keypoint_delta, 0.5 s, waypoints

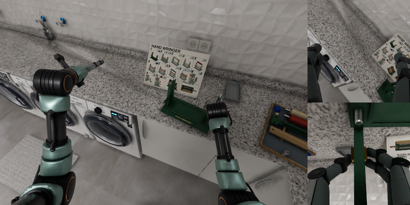R 335 611 493, 37 69 63, -87 1 50, 20, tips 0 -19 145, 12 19 146, -12 18 146. L -287 372 501, -7 49 87, 87 -40 29, 126, tips 0 75 145, 12 -74 147, -12 -74 147. Base. Head 0 49. Camera 757, 0 75 66, 100 0 0

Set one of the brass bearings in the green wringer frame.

R500542500487502507513501492t500508497i500495499m500492497 L500500500 B500500500 E499500
